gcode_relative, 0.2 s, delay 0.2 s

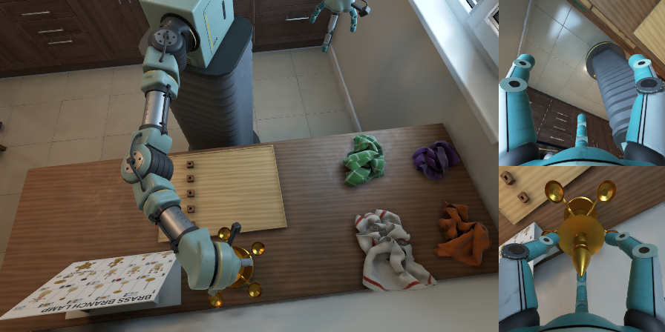R 404 -703 308, 1 1 -100, 84 -55 0, 78, tips 0 -47 146, 41 23 147, -41 23 147. L 471 112 426, 0 0 -100, 0 -100 0, 142, tips 0 82 147, 71 -41 147, -71 -41 147. Base. Camera 481 -685 1010, -15 36 -92, 94 34 -2

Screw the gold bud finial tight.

T1 G91 G1 X-8.5 Y8.9 Z32.4 A0.0 B0.0 C3.1 S78.2
